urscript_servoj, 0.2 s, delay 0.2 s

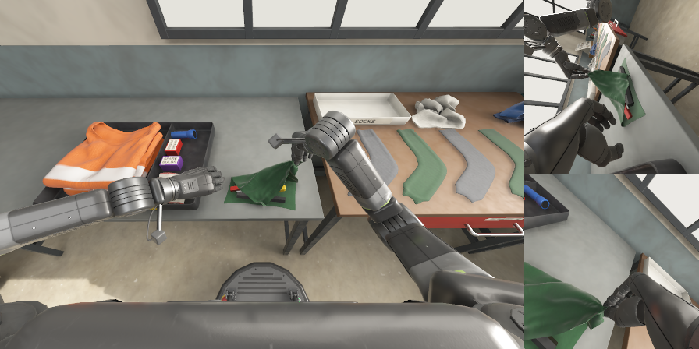R joints 42 21 -37 123 22 -109 43, 450 -107 131, -1 -1 -100, 100 7 -1, 0, tips 14 41 125, 21 51 126, 5 51 126, -13 47 121, -28 49 109. L joints 50 73 -74 136 36 -31 -9, 382 169 80, 58 0 -81, -17 98 -12, 35, tips 15 -22 124, 21 -72 125, 4 -72 125, -12 -72 122, -28 -74 109. Torso joints 281. Base. Head 0 52. Camera 90 2 561, 58 0 -82, 0 -100 0
servoj([0.7388, 0.3737, -0.6430, 2.1397, 0.3812, -1.9005, 0.7421]) # right
rq_move(255) # right
set_thumb([0.014, 0.041, 0.125]) # right
set_index([0.021, 0.051, 0.126]) # right
set_middle([0.005, 0.051, 0.126]) # right
set_ring([-0.013, 0.047, 0.121]) # right
set_little([-0.028, 0.049, 0.109]) # right
servoj([0.8761, 1.2749, -1.2844, 2.3780, 0.6202, -0.5475, -0.1631]) # left
rq_move(162) # left
set_thumb([0.015, -0.022, 0.124]) # left
set_index([0.021, -0.072, 0.125]) # left
set_middle([0.004, -0.072, 0.125]) # left
set_ring([-0.012, -0.072, 0.122]) # left
set_little([-0.028, -0.074, 0.109]) # left
set_torso([0.281])
set_base([0.000, 0.000, 0.0000])
set_head([0.0017, 0.9079])

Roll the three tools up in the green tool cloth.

servoj([0.8393, 0.3494, -0.6285, 1.9601, 0.3981, -1.8332, 0.6956]) # right
set_thumb([0.022, 0.087, 0.095]) # right
set_index([0.018, 0.023, 0.111]) # right
set_middle([0.005, 0.036, 0.117]) # right
set_ring([-0.013, -0.071, 0.122]) # left
